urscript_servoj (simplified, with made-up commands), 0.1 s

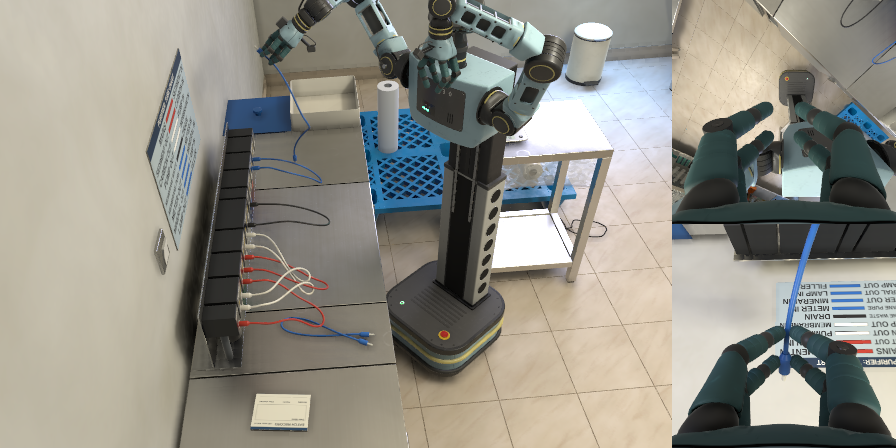R joints 10 134 19 111 96 -78 -21, 467 -405 1441, 60 -48 -65, 63 78 0, 3, tips 18 -6 132, 19 13 132, -19 14 131, -19 -11 130. L joints 168 30 -119 83 -27 115 -40, 318 158 1499, 0 0 -100, 0 -100 0, 22, tips 19 19 131, 19 -19 131, -19 -19 131, -19 19 132. Torso joints 836. Base. Camera 1444 1119 2325, -46 -59 -67, -75 65 -6
right: servoj([0.1787, 2.3308, 0.3361, 1.9397, 1.6711, -1.3590, -0.3619])
right: rq_move(248)
right: set_thumb([0.018, -0.006, 0.132])
right: set_index([0.019, 0.013, 0.132])
right: set_middle([-0.019, 0.014, 0.131])
right: set_ring([-0.019, -0.011, 0.130])
left: servoj([2.9390, 0.5150, -2.0834, 1.4402, -0.4739, 2.0150, -0.7018])
left: rq_move(206)
left: set_thumb([0.019, 0.019, 0.131])
left: set_index([0.019, -0.019, 0.131])
left: set_middle([-0.019, -0.019, 0.131])
left: set_ring([-0.019, 0.019, 0.132])
set_torso([0.836])
set_base([0.000, 0.000, 0.0000])

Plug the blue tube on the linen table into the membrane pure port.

right: servoj([0.1696, 2.3254, 0.3538, 1.9395, 1.6664, -1.3565, -0.3581])
right: rq_move(255)
right: set_thumb([0.018, 0.009, 0.125])
right: set_index([0.019, -0.010, 0.121])
right: set_middle([-0.019, -0.005, 0.122])
right: set_ring([-0.019, 0.007, 0.122])
left: servoj([2.9393, 0.5150, -2.0829, 1.4393, -0.4717, 2.0155, -0.7008])
left: rq_move(205)
left: set_thumb([0.019, 0.019, 0.132])
set_base([0.000, 0.000, 0.0001])
